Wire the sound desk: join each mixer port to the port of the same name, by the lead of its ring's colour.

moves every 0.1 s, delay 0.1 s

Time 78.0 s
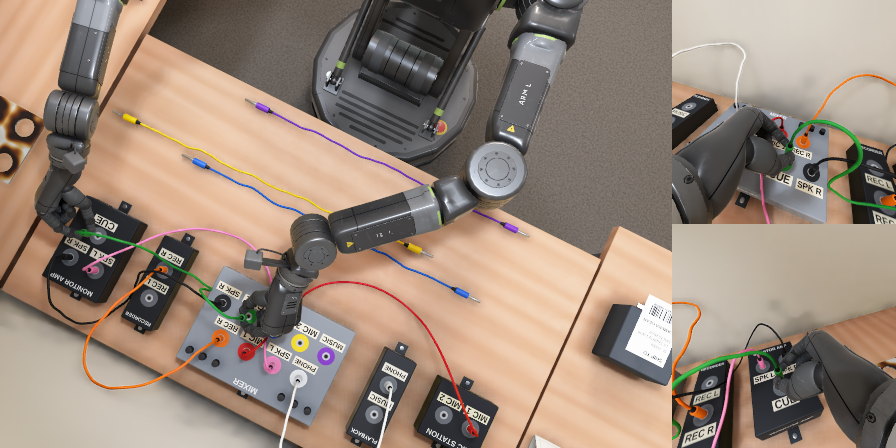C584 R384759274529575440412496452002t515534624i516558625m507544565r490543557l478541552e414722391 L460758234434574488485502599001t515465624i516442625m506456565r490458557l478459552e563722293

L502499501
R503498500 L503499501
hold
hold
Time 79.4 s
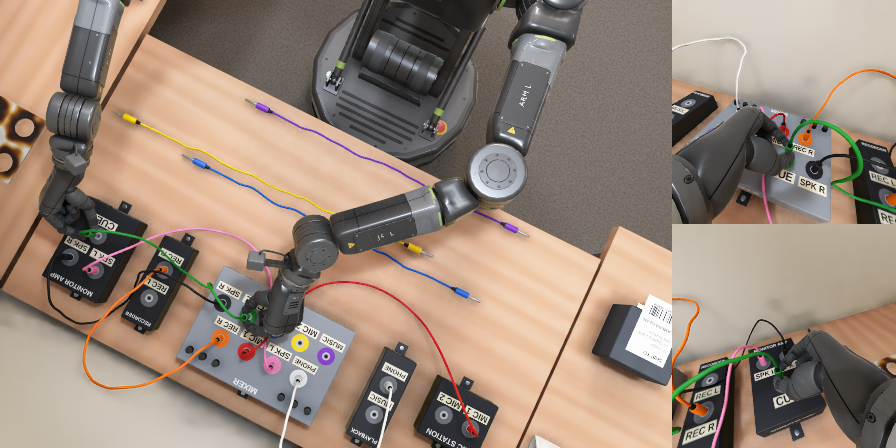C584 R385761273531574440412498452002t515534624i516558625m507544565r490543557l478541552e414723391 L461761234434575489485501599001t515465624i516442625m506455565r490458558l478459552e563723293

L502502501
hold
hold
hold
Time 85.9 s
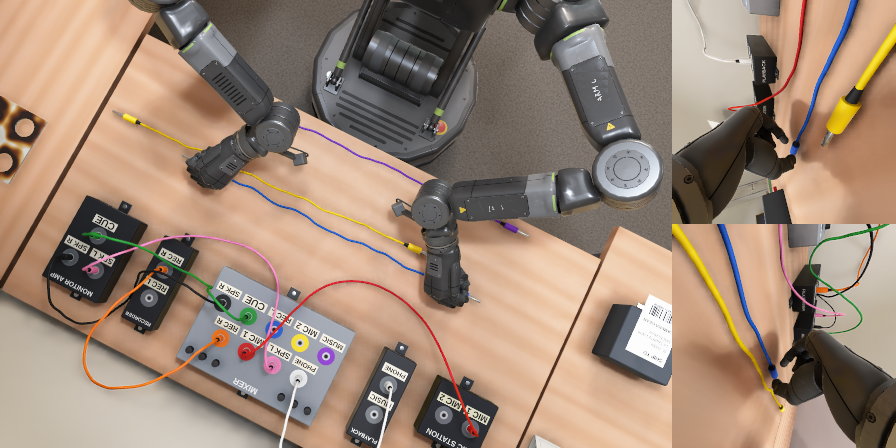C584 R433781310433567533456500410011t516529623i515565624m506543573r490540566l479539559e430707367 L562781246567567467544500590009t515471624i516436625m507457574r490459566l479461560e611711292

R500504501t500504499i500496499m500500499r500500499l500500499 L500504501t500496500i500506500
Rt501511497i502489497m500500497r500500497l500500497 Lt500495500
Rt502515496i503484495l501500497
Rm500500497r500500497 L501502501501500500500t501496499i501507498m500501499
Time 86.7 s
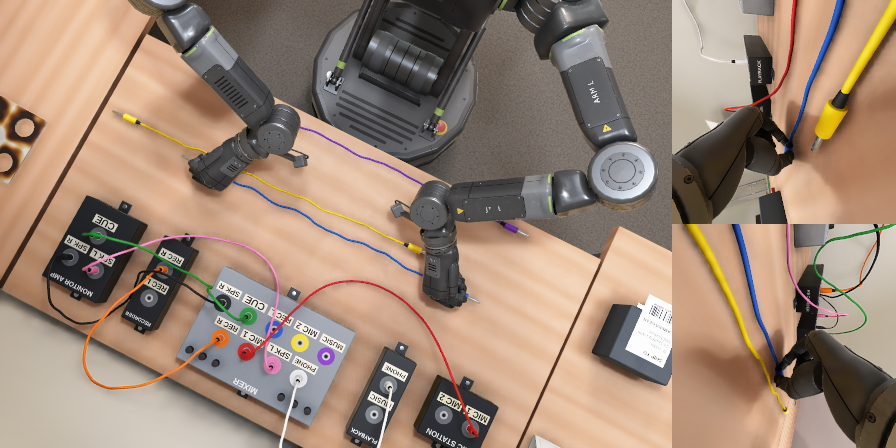C584 R433783309433567532456499410000t515537624i516560625m507544569r490540561l479540555e430708366 L562783246567567467544501590000t515464624i516441626m507457572r491459564l479461558e610712291

Li503517494m500500497r499500497
R501498502m500500497r500501497l500501498 L500498503m500500497l500500498
R502491501 L499490503m500500497r500499497l500500498
R503475499500501499500 L495473503501500501500
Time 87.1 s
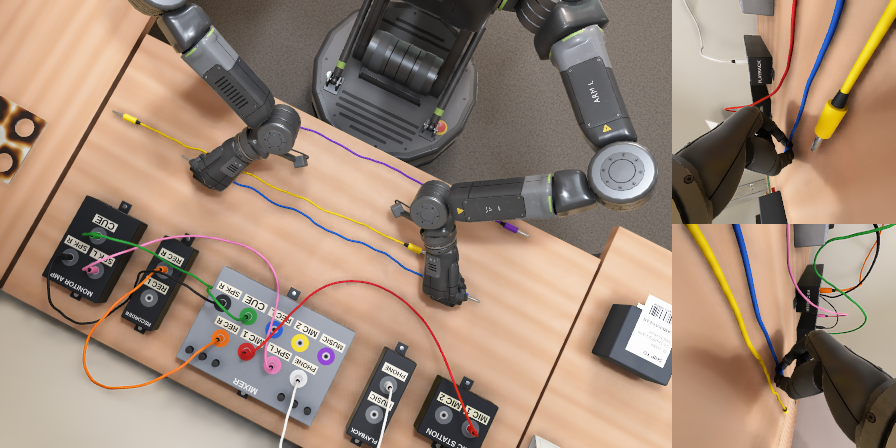C584 R433783309433567532456499410000t515537624i516560625m507544566r490540558l479540553e430708366 L562783246567567467544501590000t515463623i516441626m507456569r490459561l479460555e610712291

R504455495497502498500t501507497i501491497m500501498r500501499l500501499 L491452502500499503500t500489497i502513496m500500497r500499497l500499498
R504441491494503497500t500504499i500495499 L485437503501498506500t500493498i501508497m500500497l500499498e502471507
R502435487491505495500m499500500r499502500e502482507 L478431502502497510500t500495499i501506498r500499498e498469508
R499435481488508493500m500500501l500500501e503475510 L469429499502496514500m500499499r500499500l500499499e491472507
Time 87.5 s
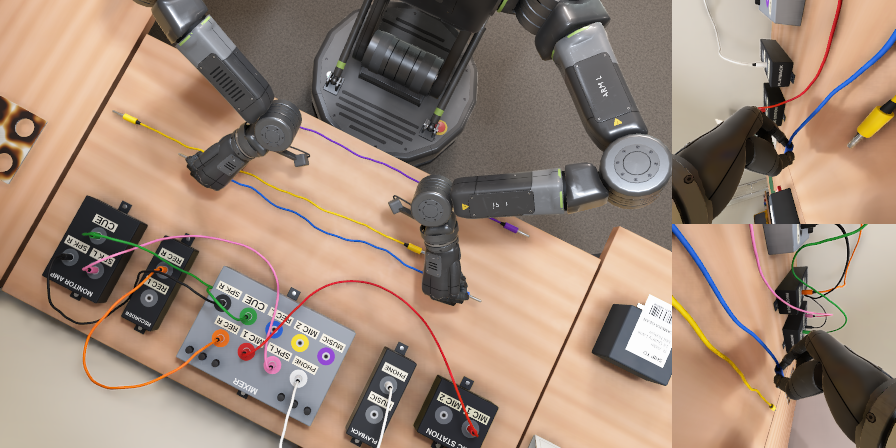C584 R434769307435569531454498411001t515536624i516559625m507545563r490541557l478541551e431701369 L559768247565569468543502590001t515465624i516443626m507456565r490459558l478460553e612706293

R494439475485510490500t501505498i501495498 L463434496503495517500e488477505
R491441469481512489500m500500501 L456438494503494520500t501493498l500500501e481481503
R488447465478513488500 L451444492503494524500e475486501
R485454461475514487500r500500501 L446451490503493527500e469489500
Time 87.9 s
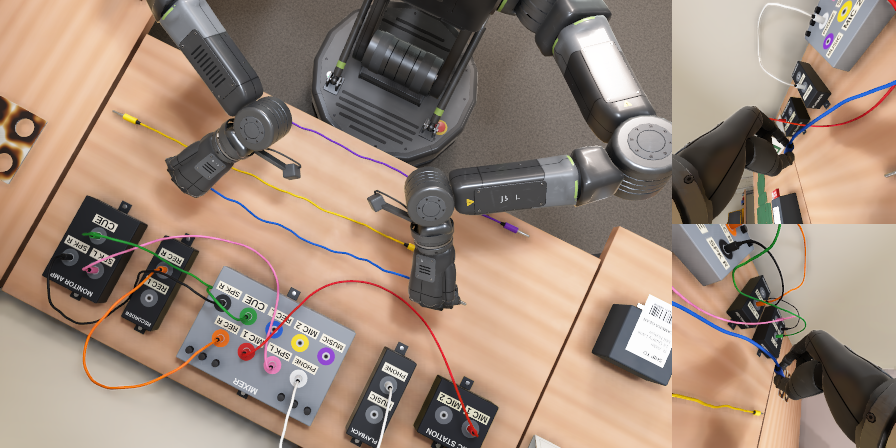C584 R433745298448582525442488419002t515536624i516559625m507545564r490543557l478541552e432692372 L544743245549583475536507593002t515466624i516442626m507455564r490458557l478459552e607696295

R481463459474516486500i501494498 L443460489504492528500e467493500
R480472459473517485500t501507498i501493498r500500499 L442470488504492529500t501492498i501508498l501500500
R479479459473517485500t501509498i501492498m500500499l501500499 L443479487504492530500t501491497i502509497r500500499l501499499
R479486460472516485500t501510497i501490497 L445487487504492531500t501489496i502511496m500500499
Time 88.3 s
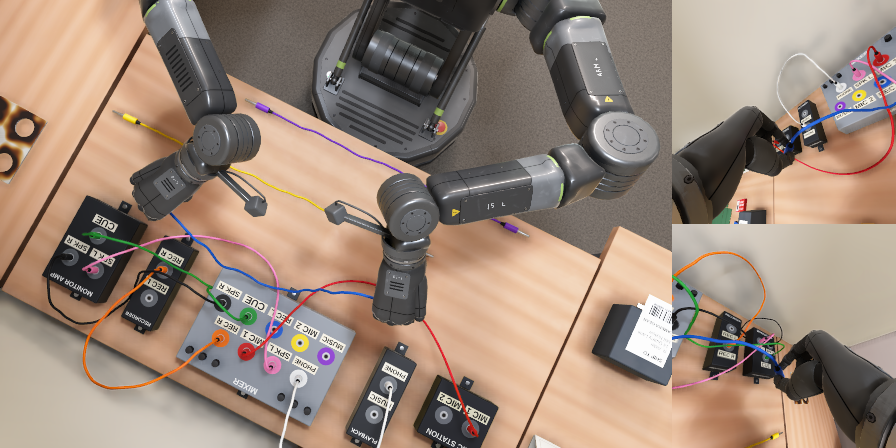C584 R428731280469595503424477440001t515536624i516559625m506545565r490542558l478541552e435692369 L521727241518597482522513597002t515465624i516442626m507455564r490458558l478459553e594693295

R480493462472516485500t501511496i501489496r500501499 L448493488503492531500i502512496
R480500464472517485500t501512496i502487495m500500499 L450500488503492530500t501487496i501513495r500499499l500500499
R481506465472517485500 L452507488504492531500t502486496i502514495e479518496
R482515467472517485500r500500499 L454516489504492531500t501486496m500500499e482523495
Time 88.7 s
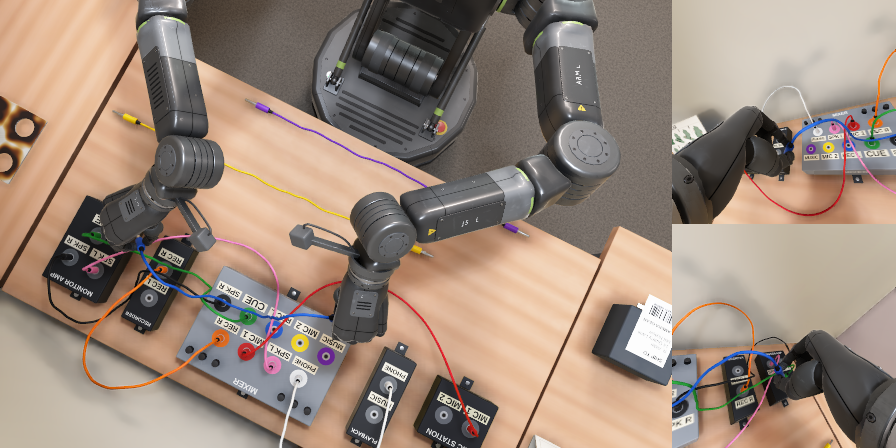C584 R420727264488595473408479467000t515536624i516559625m506545563r490543557l479541551e437697363 L499724235479597487505515599001t515465624i516443626m507455563r490457557l479458552e584698293

R483522469472517485500i502488496 L457524490504491531500
R485533473475516487500 L462537491503492527500
R488546477480512490500 L468551493502494522500t502488496i502513495
R492553483486508493500 L476558495501496515500e490539497
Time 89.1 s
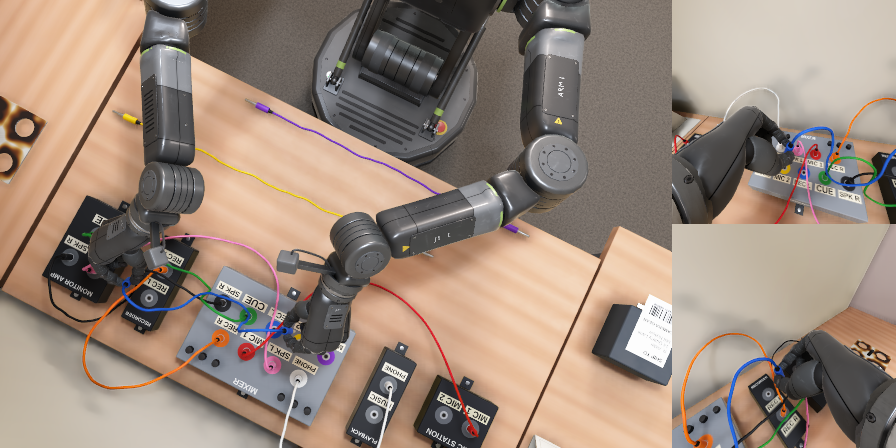C584 R414735250497582443400492495000t515536624i516558625m506545563r490543556l479541551e439707358 L480733230444582487489508599001t515465624i517443626m507455563r490457556l478458551e577708291

R495551491t502508497i501492497l500501499 L487557498t501489497i501512496e491533498
R499539497t501507498i500494498 L495543500500500502500t501491497i501510497e495523500
R501527501t500505499i500495498l500500501 L500530501t501494498i501506498e496517500
R502515502m500500501r500500501 L501515501t501496499i501505499m500500502r500501501l500500501
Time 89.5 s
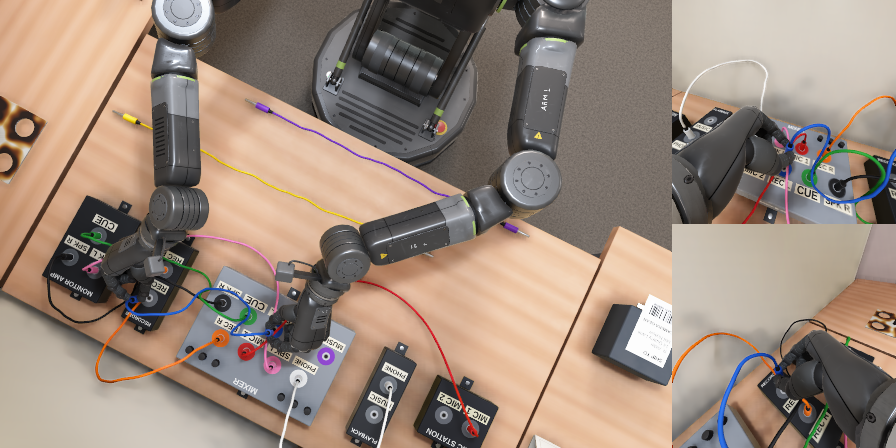C584 R411755244497575433400499503001t515536624i516559625m506545563r490543556l478542551e440718355 L473754228435574486485505599001t515465624i516442626m507455563r490457556l478458551e575721290

L501507501m500500503r500501502l500501502
Rm500500502r500499501 Li500505498
Lt500494499i501507498m500500502
Lt500495499r500500501l501500501
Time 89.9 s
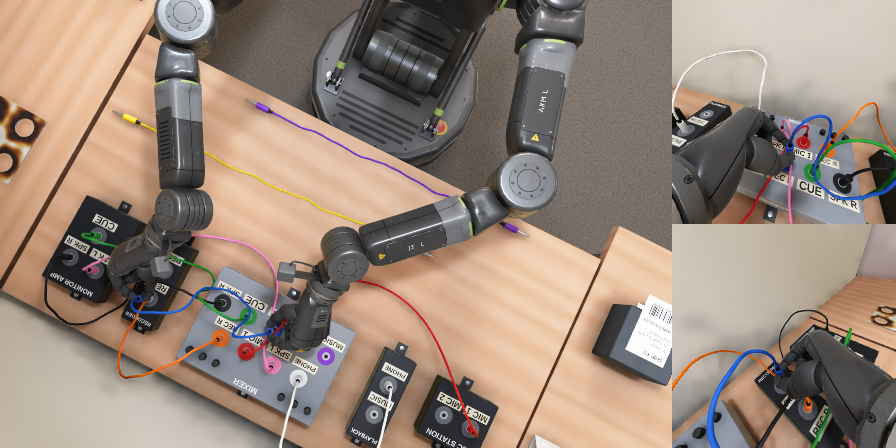C584 R412759244497575433400499503001t515536624i516559625m506545564r490543557l478542552e440720355 L473758228435574486485506599002t516466624i516442626m507455565r490458558l478459553e574723290

Lm500501502r500501501
Lr500501501l501500501
R501498501 Lr500500501
L502498501
hold
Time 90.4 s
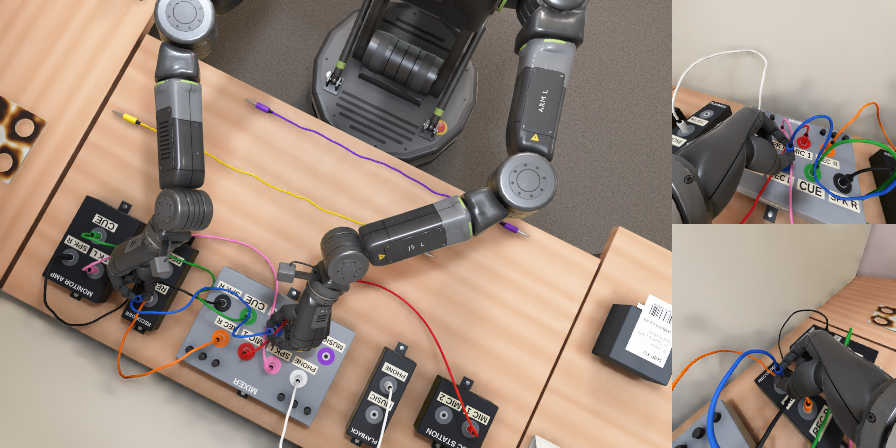C584 R412759244497575434400499502001t515536624i516559625m506545565r490542557l478542552e440720355 L473758228435574486485506599001t516466625i516442626m507456567r490459559l479459554e574723290

hold
Lm499500501r500500501l500501501
Lt500496499i501505499
Li500505499m500500502r500501501
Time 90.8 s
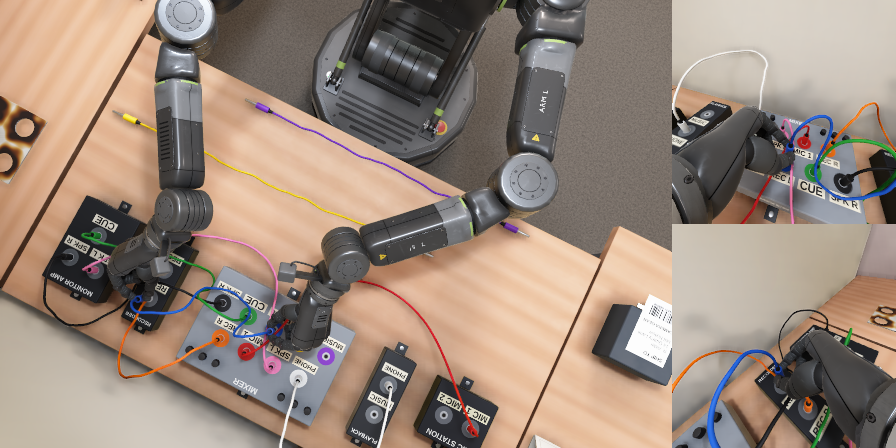C584 R412759244497575434400499502001t515536624i516559625m506545565r490542557l478542552e440720355 L473758228435574486485506599001t516466625i516442626m506456568r490458560l479460555e575723290

L500501503r499501501l500500501
L499504504m500500502r499501502
L499506503r500500502l500500502
L500505502t500497500i501504499m500500502
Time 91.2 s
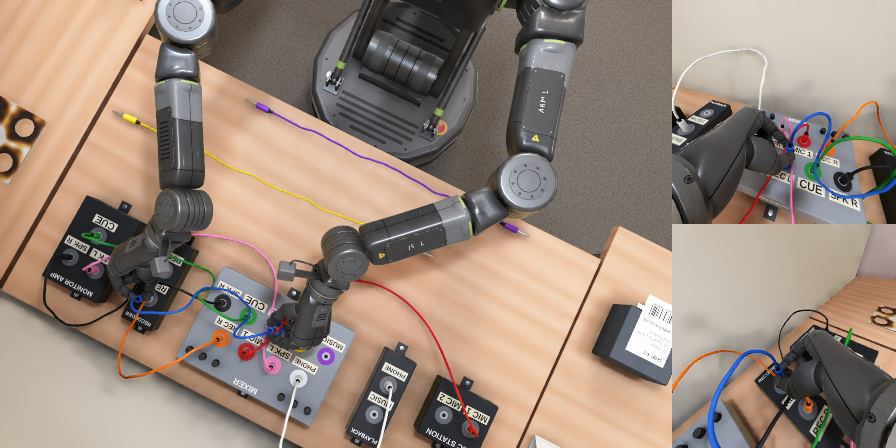C584 R412759244497575434400499502001t515536624i516559625m506545565r490542557l478542552e440720355 L473759229435574486485506599001t516466625i516442626m506456570r490459562l478460556e575724290

L502503500r500500501
L504500498r500500501l501500501
L505499496m500500501
L506498495i500505499r500500501
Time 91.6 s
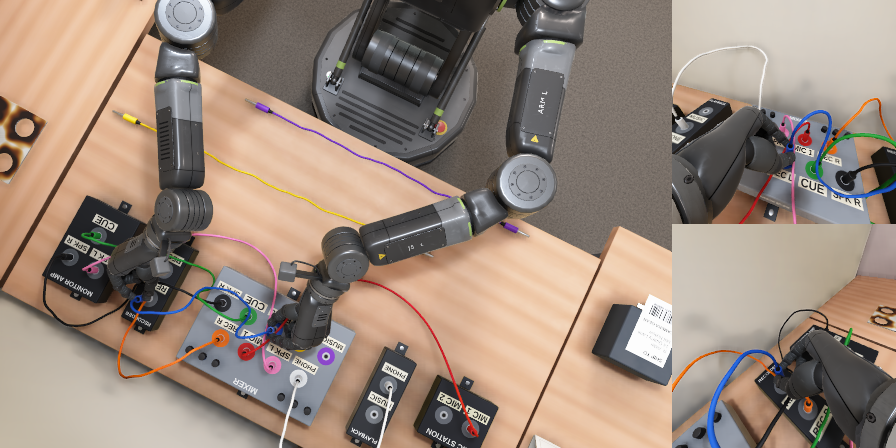C584 R412759244497575434400499502001t515536624i516559625m506545565r490542557l478542552e440720355 L473761228435574486486506599002t516466625i516442627m507456572r490459564l479460558e575725290

L506499495m500500501l500500501
L505498496t500496499
L502497500t500495499r500500501
L499496504m500500501
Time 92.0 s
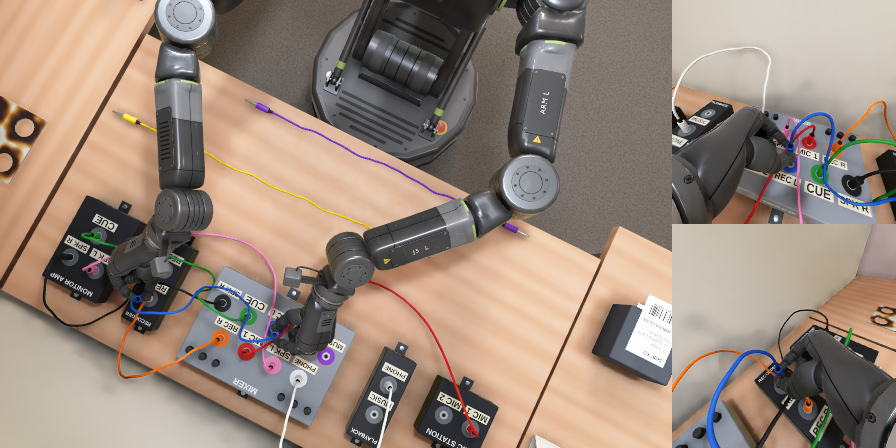C584 R412759244497575434400499502001t515536624i516559625m506545565r490542557l478542552e440720355 L475761226435574486486506599002t516467625i516443627m507457573r490459564l479460558e576725289

L496494507
L494494507
L496495505
hold
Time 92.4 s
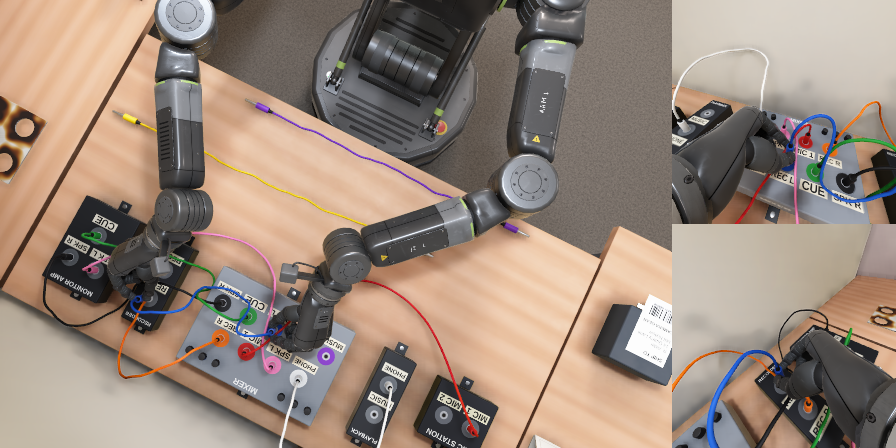C584 R412759244497575434400499502001t515536624i516559625m506545565r490542557l478542552e440720355 L473759228435574486485506599002t516466625i516443627m506457573r490459565l479460559e575724290

hold
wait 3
R502500501 L501500501
R503502500499500500500 L502501501
R503505500499500499500 L502503501501500500500
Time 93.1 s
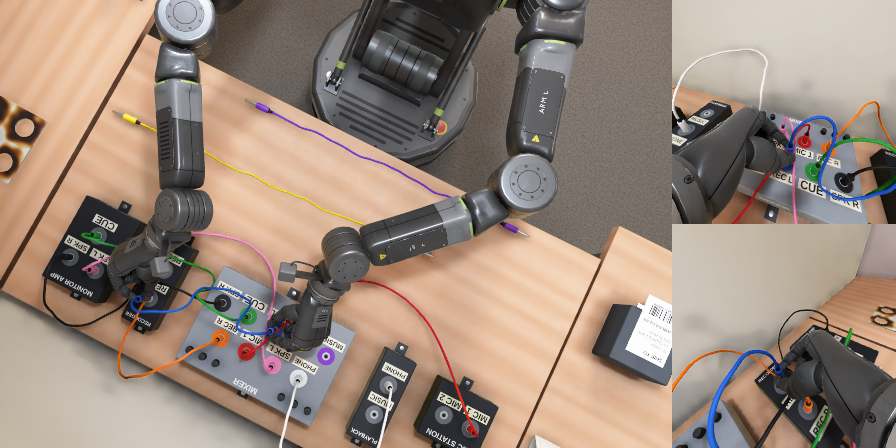C584 R412759244497575433400499503001t515536624i516559625m506545565r490542557l478542552e440720355 L473759228435574486485506599002t516466625i516443627m506457573r490459565l479460559e575724290

R501506501498500499500 L502505501501500499500
R500508502498500498500 L500507500502500499500
R499509503497500498500 L500508500502500498500
R500506502 L500505501
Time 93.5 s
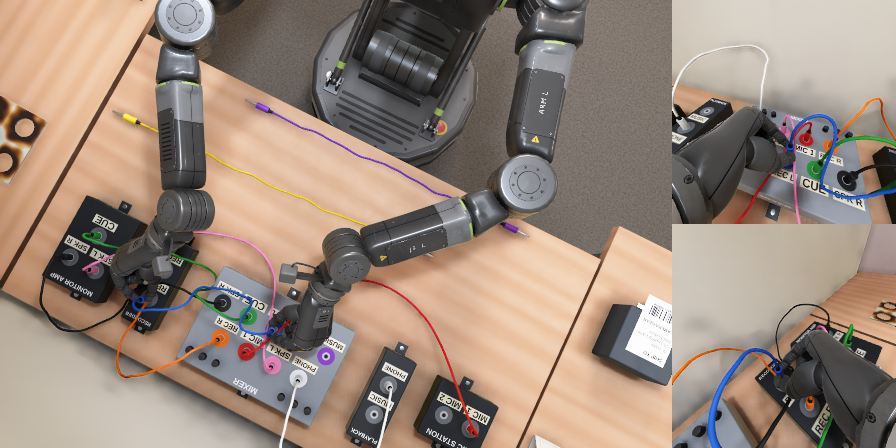C584 R412761244498573432400500503001t515536624i516559625m506545565r490542557l478542552e439722355 L474761228435575487486504599002t515466625i516442627m506457573r490459565l479460559e575725290

L500502501
hold
hold
hold
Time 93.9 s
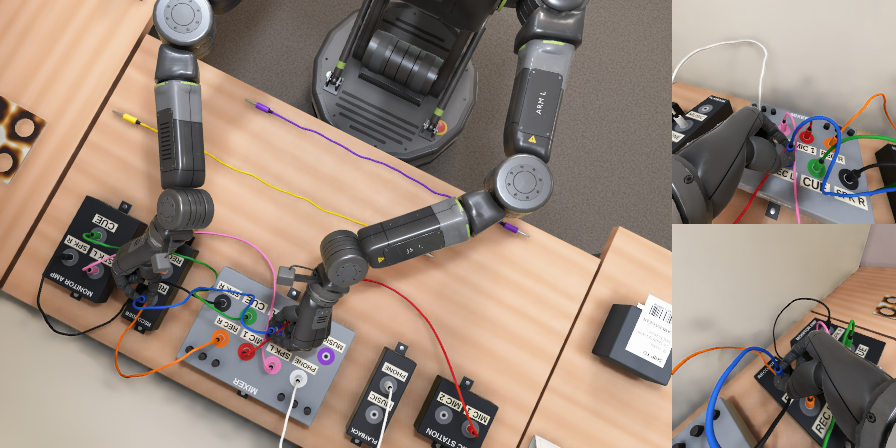C584 R412763244499572431400502503001t515536624i516559625m506545565r490542557l478542552e438723356 L473763228436576488486503599001t515466625i516442627m506457573r490459565l479460559e574726290

L501499501
hold
hold
hold
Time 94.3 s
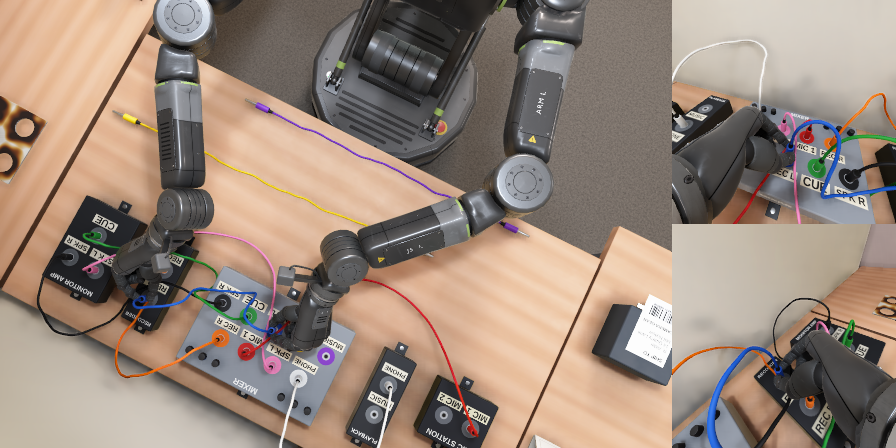C584 R412763244499572431400502503001t515536624i516559625m506545565r490542557l478542552e438723356 L473763228436576488486503599001t515466625i516443627m506457573r490459565l479460559e574726290

R501502502499500499500t501507498i501492498r500500501l501499501 L501502500502500501500t500494498i501507498e497499500
R500506502t501511496i502488496l501500500 L501505500504500502500t500489497i502511497m500500499r500500499l500500499
R500511502498500499500t501512496i502487496m500500499r500501499 L500510499504500501500t501484495i503516494m500500497r500500497l500500497
R500515500t501515495i503484495l500501499 L499514500503500501500t501481494i503520493
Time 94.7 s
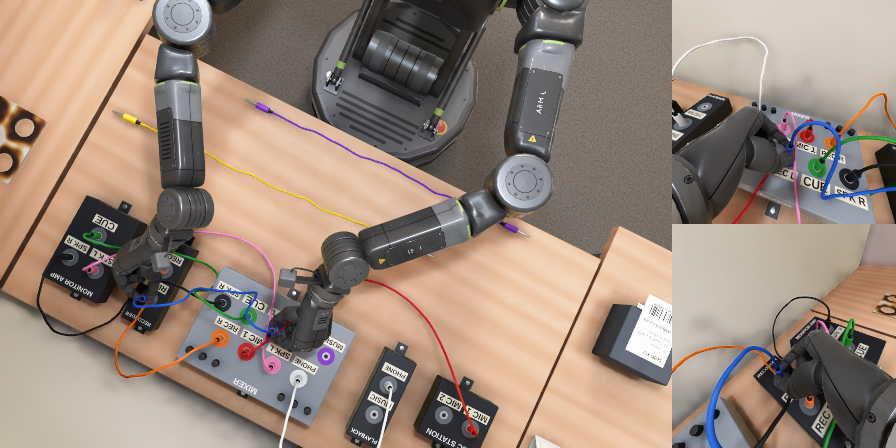C584 R412764244500572430400502503000t515536624i516559625m506545565r490542558l479541552e438723356 L473764228435576490485501599001t515466625i516443627m506457573r490459565l479460558e574725290

R501518500499500499500t501517493i503482493m500500498 L498517500t502478492i504522491m500500497r500500497l501499498
R501518499t502520492i504479491 L498518501t502475490i504524489m500500497r500500497l501499498
R501519499t502524490i504476489r500500499 L497518501t503472488i506527487m500500497l501499498
R501517498t501526488i502474487 L497515501t503470487i506529485m500500497r500500497l500500498
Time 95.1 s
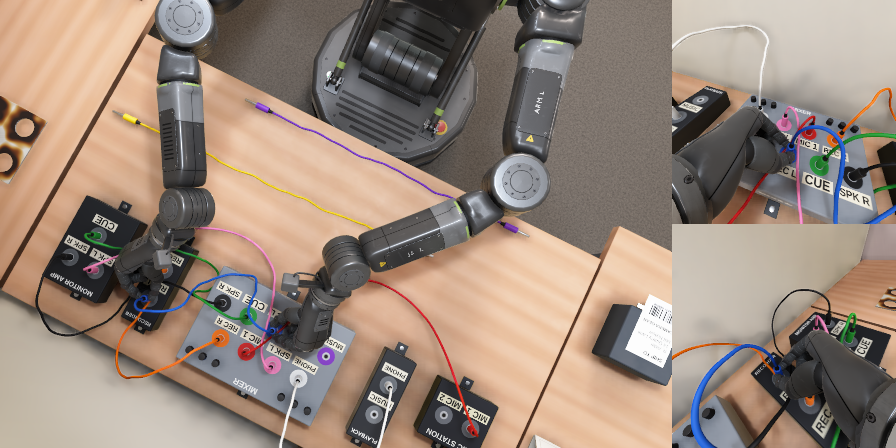C584 R412768244500570429400503503000t517537624i519558625m507545563r490543557l478542551e438726356 L473768228434575491485498599000t515465625i516444626m507456569r490459561l479460555e573728290

R501516497t500527488i498473487 L496515500t503468485i506532483m500500497l500500498
Lm500500497r500499497l500500498
Ri504473487 Lm500500497l500499498
Lm500499498
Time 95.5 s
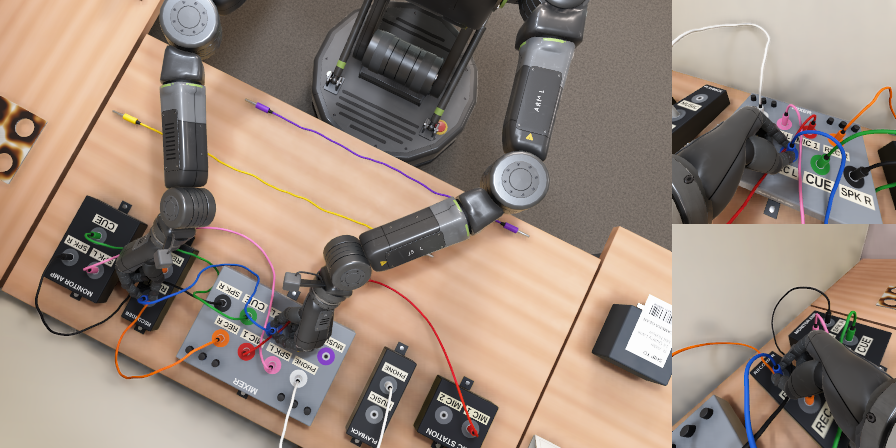C584 R412768244500570429400503503000t518537624i517558625m507545563r490543556l478542551e439727355 L474769228433574491485499599000t516465625i516445626m507456565r490459558l479459553e572729290

Lm500499498r499499499
R501517497
R501520497
R501522497
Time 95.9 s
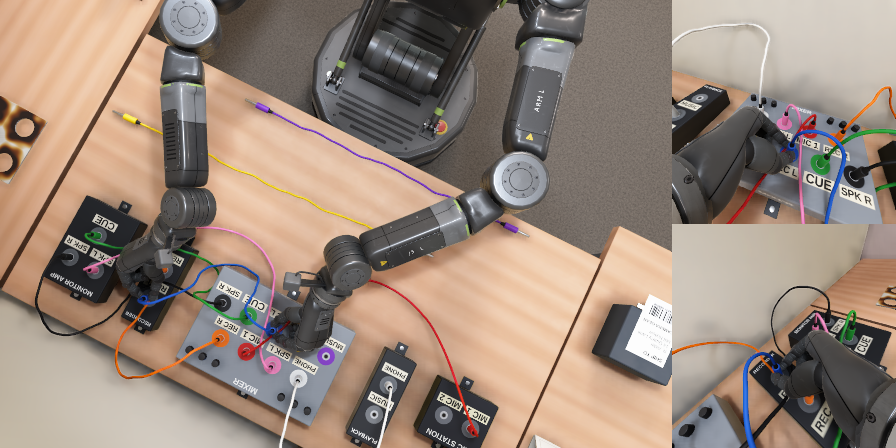C584 R412769245500570429400503503000t520538624i516558625m507545563r490543556l478542551e439727355 L474769228433574491485499599000t516464625i516445626m507455563r490458556l478458551e572729290

R501524497
R500524497
R501523496
hold
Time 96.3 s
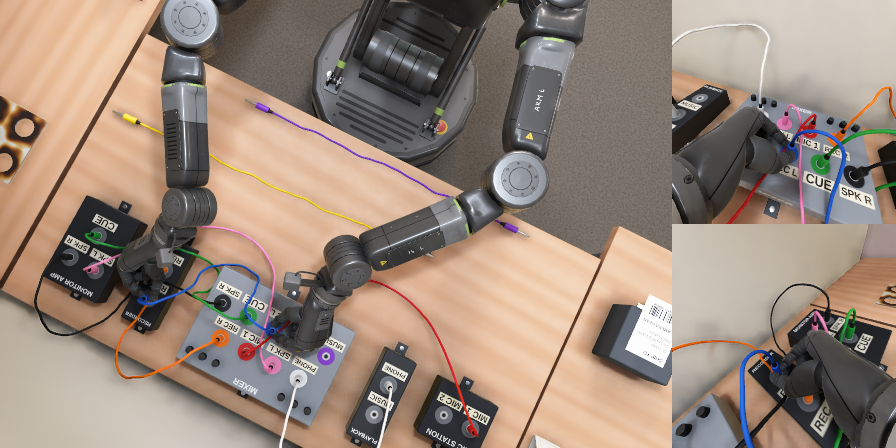C584 R412770245500570428400503503000t522537624i516557625m507545563r490543556l478542551e439728355 L474769228433574491485499599000t517464625i516445626m507455563r490458556l478458551e572729290

hold
R501521496
R501520496t498526488
R501514496t497518492i503482492m500500502r500499502l501499501
R501507496t494502498i500498498m500499507r500499504l501498505
R501502496t493490501i499510501r500498508
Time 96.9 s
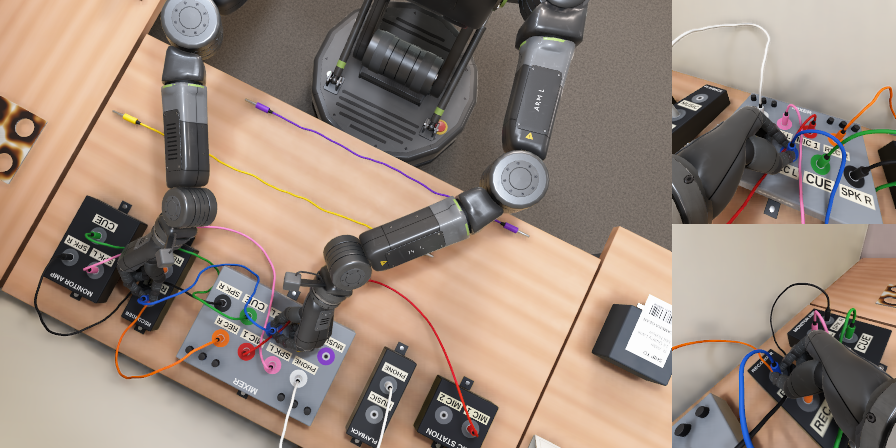C584 R412770245500570429400503503000t522537624i516557624m507544563r490542557l478542551e439728355 L474769228433574491485499599000t517465625i516445626m507455563r490458556l478458551e572730290

R501498496t493488501i499511501m500500509l500499504
R501497497t494488501i499511501r500499505l500499503
R500497500t495491500i499505500m500499503l500499503
R499492504i500501500m500500501l500500504
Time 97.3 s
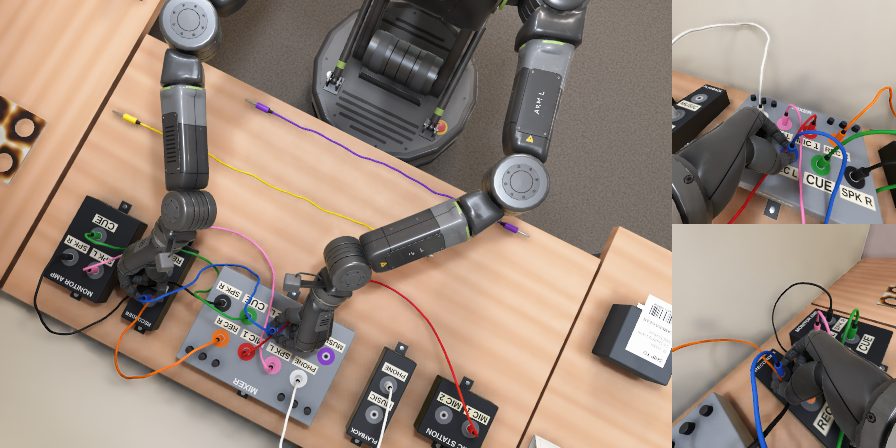C584 R412769244501571430400504503014t516527624i515568625m507544573r490540564l479539557e439727355 L474769227433574491486499599000t516466625i516446626m507455563r490458556l478458551e573729290

R499486509i500498500r500500501l500500504
R499480513l501500503
R500479514t500501500
R499482512t501501500
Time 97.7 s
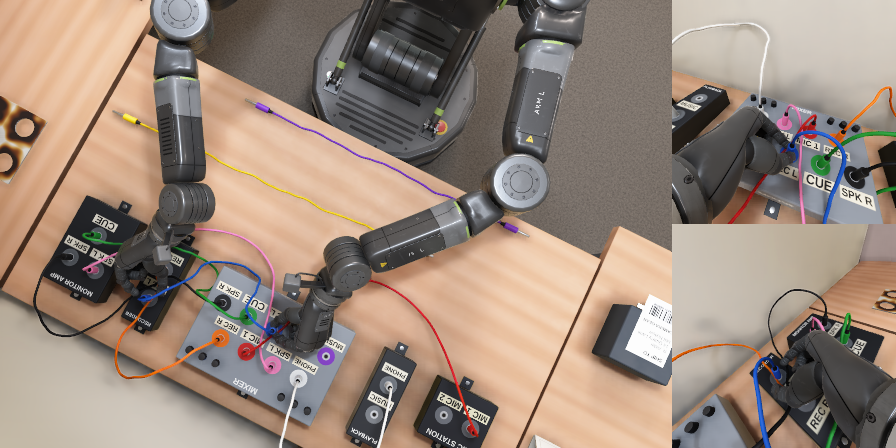C584 R412764247500571429400503503019t513522624i515568625m507543574r490540566l479539562e435724358 L474769227434574491486499599000t516466625i516446626m507455563r490458556l478458551e573729290

R499488508t502503500
R499494504t502503500
Rl500500499
hold
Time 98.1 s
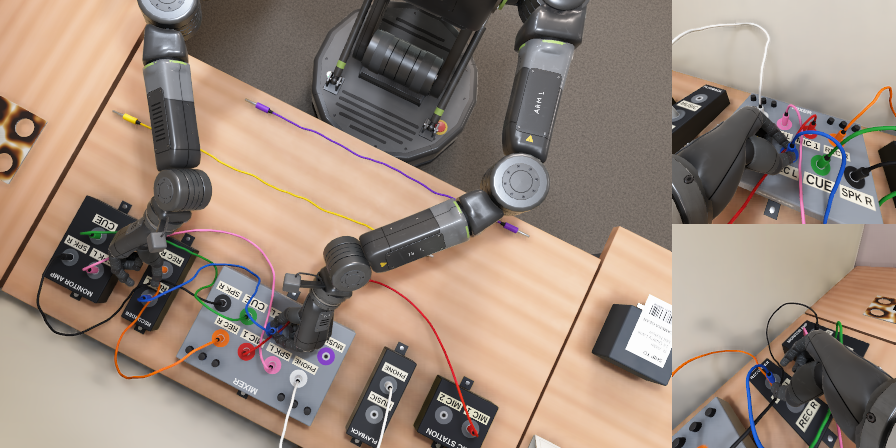C584 R412759251500571429400503503017t514524624i515568625m507543574r490540566l479539562e432720362 L474769227434574491486499599000t516466625i516446626m507455563r490458556l478458551e573729290

Rl500500499
Rl500500499
Rl500500498
hold
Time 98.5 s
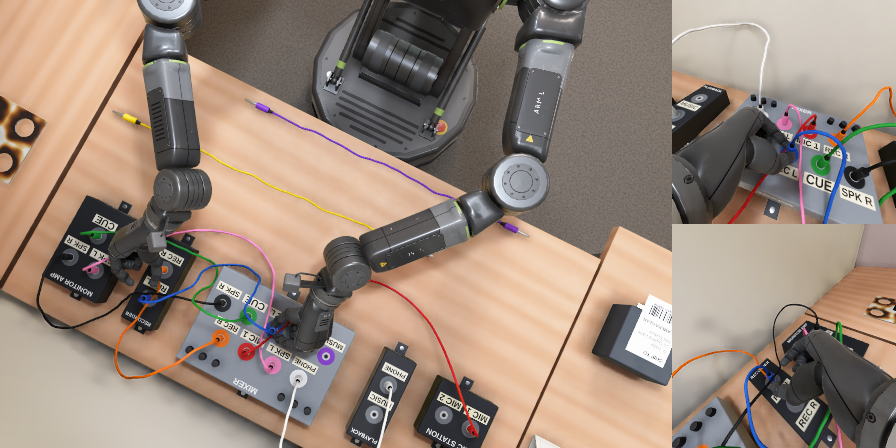C584 R412759251500571429400503503016t515525624i515568625m507543574r490540566l479539561e432720362 L474769227434574491486499599000t516466625i516446626m507455563r490458556l478458551e573729290

R498503499
R498504498
hold
hold
